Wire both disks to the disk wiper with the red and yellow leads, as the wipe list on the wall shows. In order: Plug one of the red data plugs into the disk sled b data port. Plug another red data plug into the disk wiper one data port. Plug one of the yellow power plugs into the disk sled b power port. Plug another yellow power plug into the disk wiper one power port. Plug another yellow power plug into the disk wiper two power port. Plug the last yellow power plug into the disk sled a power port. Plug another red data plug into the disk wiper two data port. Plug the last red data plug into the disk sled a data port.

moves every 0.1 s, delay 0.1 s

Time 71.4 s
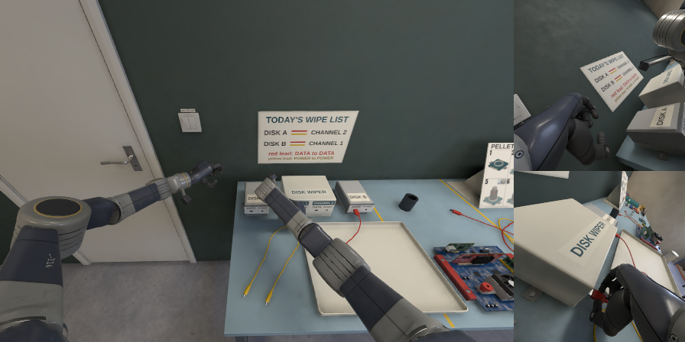C537 R541659378500599515600500503005t518532607i518560608m507545563r490543556l478542551e550604300 L465625403552570548449571452016t517475606i517432607m506457575r490460566l479461560e411571301 E500537

hold
hold
hold
R501498500500501500500
R501498501499502500500
R500498502
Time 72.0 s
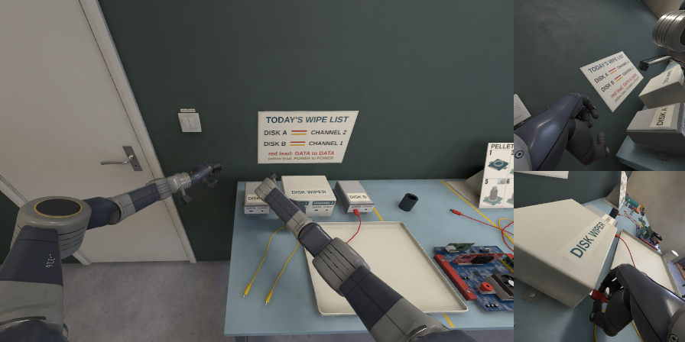C537 R541659379500599515600500502005t518532607i518560608m507545563r490543556l478542551e550604300 L465625403552570548449571452016t517475606i517432607m506457575r490460566l479461560e411571301 E500537

R501499501
R501499501
hold
R501499500
hold
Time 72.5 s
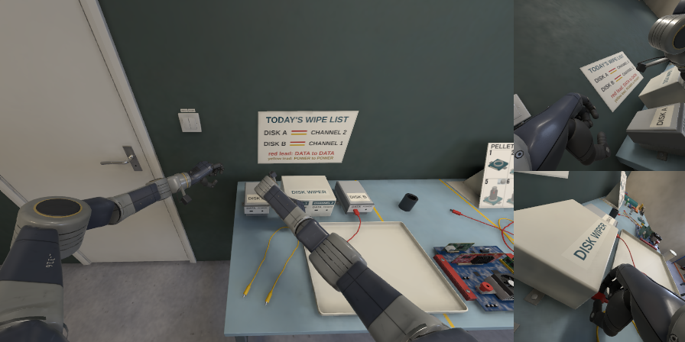C537 R541659380500599514600500501005t518532607i518560608m507545563r490543556l478542551e548601302 L465625403552570548449571452016t517475606i517432607m506457575r490460566l479461560e411571301 E500537

hold
hold
hold
hold
R501499498
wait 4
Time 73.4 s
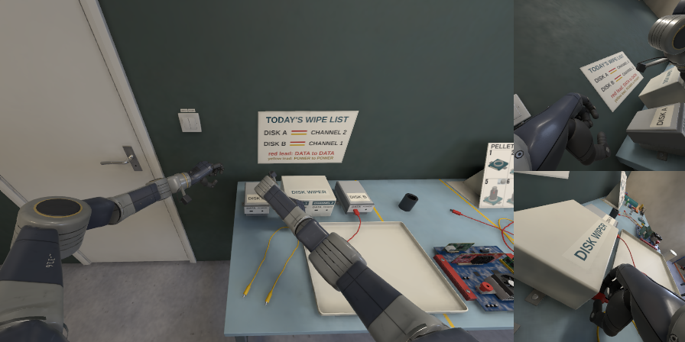C537 R541659380500599515600500501005t518532607i518560608m507545563r490543556l478542551e548601302 L465625403552570548449571452016t517475606i517432607m506457575r490460566l479461560e411571301 E500537

hold
R501498500499501499500t500509495i502488493
R501498501t501510494i503487492
R500498503499502499500t501511494
R500499503499502499500t502513492i503485490
Rt502515492i501482489
